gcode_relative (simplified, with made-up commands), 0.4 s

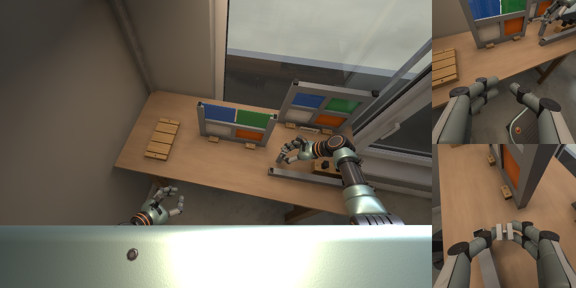R 502 -304 904, 29 54 -79, 87 -50 -2, 18, tips 0 -17 145, 12 18 146, -12 18 146. L 297 141 975, 64 -45 -62, -62 -78 -7, 18, tips 0 18 145, 12 -17 146, -12 -17 146. Base. Head 0 61. Camera 117 -1 1684, 49 0 -87, 0 -100 0

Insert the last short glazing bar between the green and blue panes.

T1 G91 G1 X7.2 Y49.7 Z79.2 A1.7 B0.9 C8.4 S3.1
